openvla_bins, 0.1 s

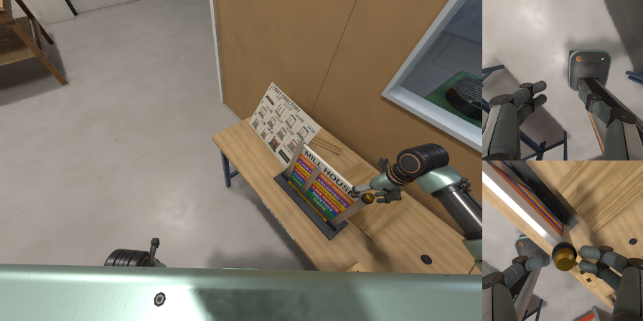R 432 128 653, 0 55 83, 100 8 -6, 46, tips 0 -33 129, 12 31 131, -12 30 131. L -250 359 604, -3 55 83, 100 7 -1, 49, tips 0 34 146, 12 -32 146, -12 -32 146. Base. Camera 943, 0 -55 -83

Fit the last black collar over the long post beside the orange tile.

128 128 127 128 128 128 94 128 128 128 128 128 128 128 128 128 128 128 128 128 128 128 100 128 128 128 128 128 128 128 128 128 128 128 128
